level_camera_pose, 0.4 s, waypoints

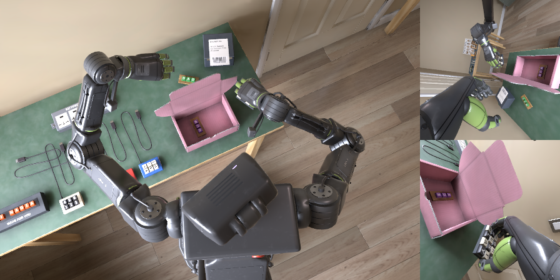R 122 1185 479, 17 94 29, -79 -5 62, 72, tips 13 7 124, 21 95 126, 4 93 125, -12 88 122, -27 89 109. L -183 1007 496, 4 87 50, -100 0 7, 50, tips 15 -14 125, 21 -79 126, 4 -79 125, -12 -80 122, -27 -82 109. Base. Camera 1349, -2 96 26, 100 2 0
R531796370517594529421495562072t500500500i500500500m500500500r500500500l500500500 L454752374504587550400500507050t500500500i500500500m500500500r500500500l500500500 B500500500

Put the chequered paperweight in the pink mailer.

R497811357529594518459496591057t500517499i500492501m500492500l500502500 L454752374504587550400501507050i500499500
